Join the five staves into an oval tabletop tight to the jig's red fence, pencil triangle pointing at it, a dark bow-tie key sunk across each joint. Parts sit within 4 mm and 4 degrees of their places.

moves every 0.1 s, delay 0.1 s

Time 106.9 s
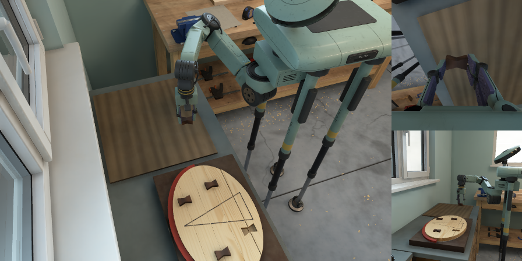C550 R492741470500600501401500489045e511690560

R526500445499497499500e460499451
R525501446499497499500e462503447
R526500445499497500500e466502442
R526500446499497500500e472501439
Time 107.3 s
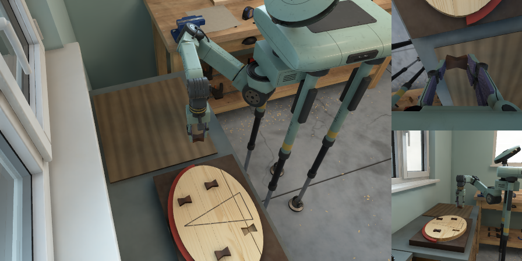C550 R503741446500600501401501484045e494689538

R526500446499497500500e476504435
R526501446499496500500e484501436
R526501445499496500500e489504433
R526499445499497500500e493508432
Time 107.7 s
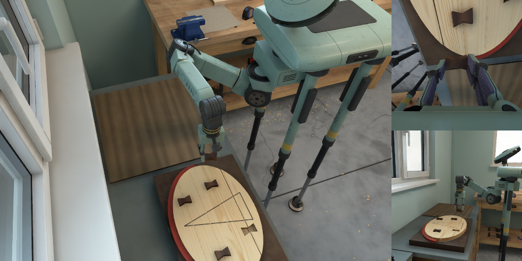C550 R515741423500600501402500479045e484689510

R526500445499497500500e500503435
R525500445499497500500e507498439
R526500445499497500500
R525500446499497500500
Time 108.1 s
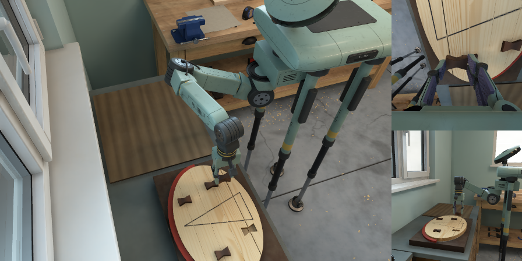C550 R526741399501600501403501475045e484690481

R525500446498496500500
R526500445498496500500
R524501446499497501500
R522501450499497501500
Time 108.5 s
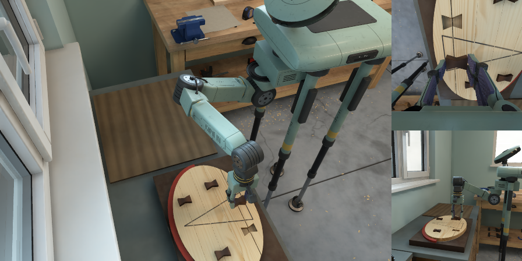C550 R538741375501600501405501470045e493690457

R518503459
R512509472498498500500
R506515485
R501516494
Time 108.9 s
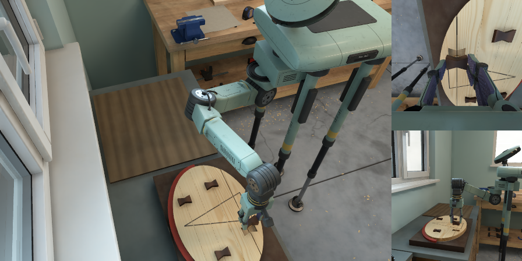C550 R546743360500600501406500466045e503692440

R499514498
R499508499
hold
hold
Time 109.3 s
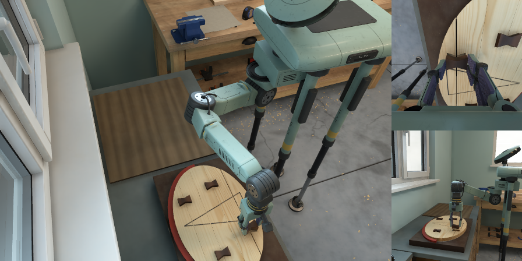C550 R546748359500600500406500466045e503694439

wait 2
R500505501
R500509502
R499509501
R499506500
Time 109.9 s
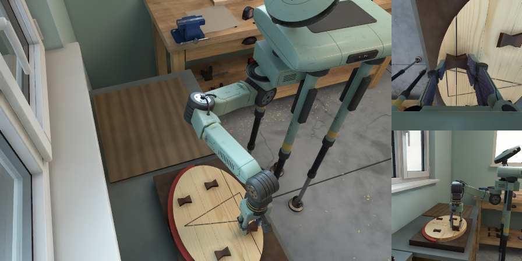C550 R546750360500600500406500466045e503695439

R500506500
R500506500
R500504500
hold
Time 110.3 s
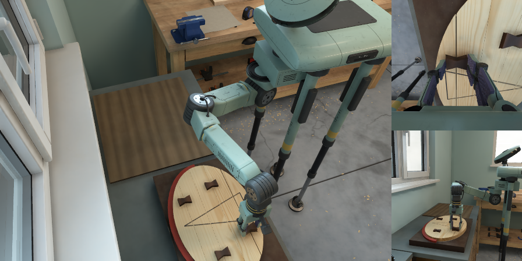C550 R546753359500600500406500466045e502696439

hold
R500503500
R500506500
R500506500
R500504500
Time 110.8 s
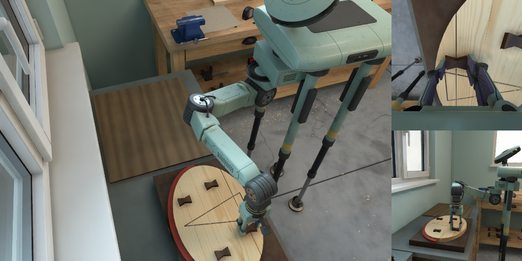C550 R546754360500600500406500466045e502697439

hold
hold
R500501500500500500515
hold
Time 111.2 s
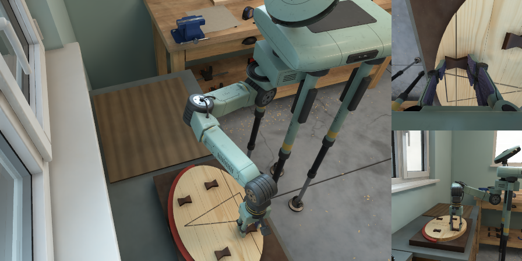C550 R546755360500600500406500466045e502697439

hold
hold
hold
hold
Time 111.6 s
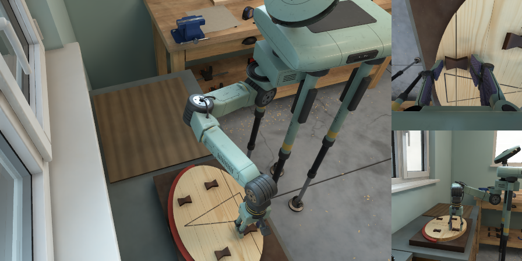C550 R546755360500600500406500466060e502698439

R500497500
R500490500
R499478500
R498465501
R492456504500500500540
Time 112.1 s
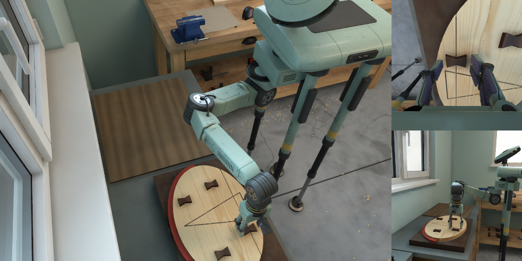C550 R545751359500600500406500466060e502695439

R483453508501500500540
R476454511501500500540
R475458512500500500540
R478468510500500500540
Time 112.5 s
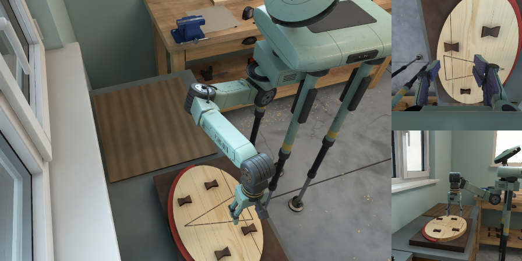C550 R539731363500600500406500466076e503687444

R486480506500500500536
R492489503
hold
hold
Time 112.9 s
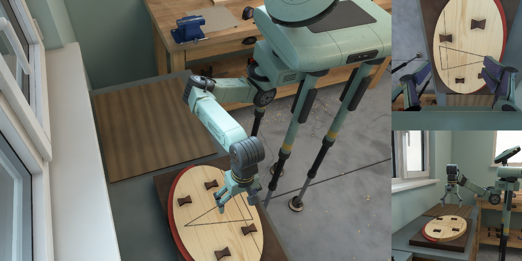C550 R532721366500600499406500467110e502683448

hold
hold
hold
hold
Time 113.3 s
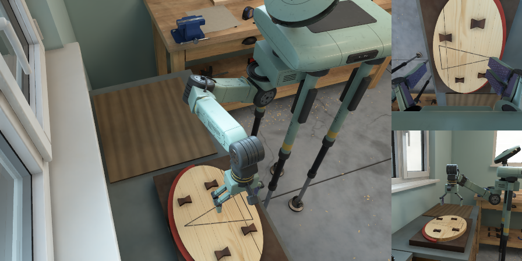C550 R532720366500600500406500467120e502683448

hold
hold
hold
hold
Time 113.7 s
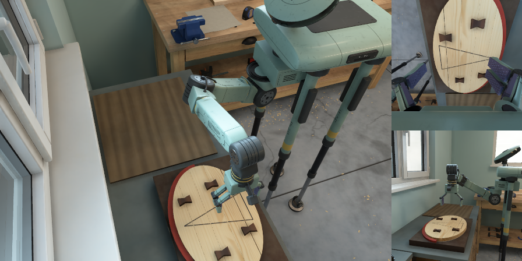C550 R532721366500600500406500467120e502683448

hold
hold
hold
hold
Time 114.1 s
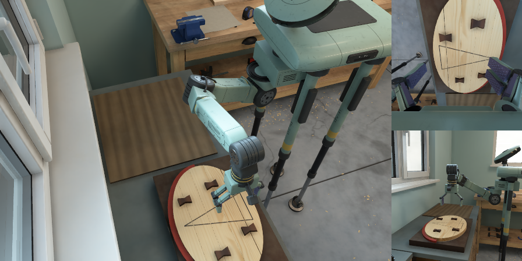C550 R532721366500600500406500467120e502683448

done
